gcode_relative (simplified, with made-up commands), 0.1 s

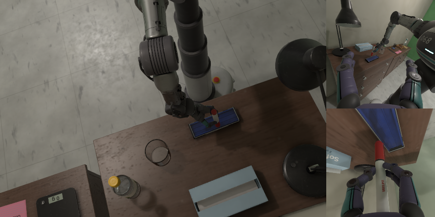R 285 -363 106, 60 25 -76, -37 93 1, 9, tips 0 -12 95, 8 9 95, -8 9 96. L 281 104 351, -5 -100 -9, -98 3 19, 83, tips 0 50 96, 8 -49 97, -8 -49 97. Camera 446 -665 1114, -31 24 -92, 87 47 -17

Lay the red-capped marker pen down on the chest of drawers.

T1 G91 G1 X1.5 Y2.9 Z1.7 A2.6 B1.2 C-2.7 S0.0
